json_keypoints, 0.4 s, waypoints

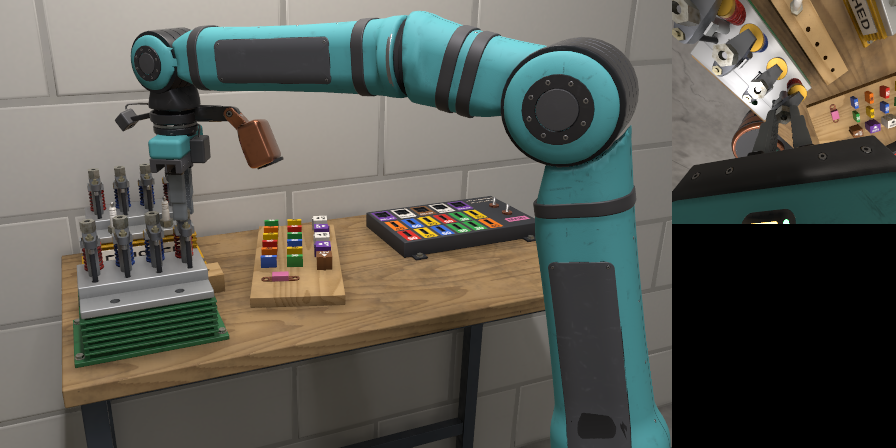R 630 338 191, 0 0 -100, 81 -58 0, 18. Base. Camera -335 613 531, 82 -46 -35, -49 -87 0
{"arm": {"points": [629.2, 338.0, 310.9, 614.2, 348.8, 190.8, 645.1, 326.6, 190.9]}, "base": [0.0, 0.0, 0.000]}

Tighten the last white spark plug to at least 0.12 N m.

{"arm": {"points": [629.7, 338.6, 311.2, 612.5, 355.9, 191.3, 645.5, 321.0, 191.2]}, "base": [0.4, -0.1, 0.000]}
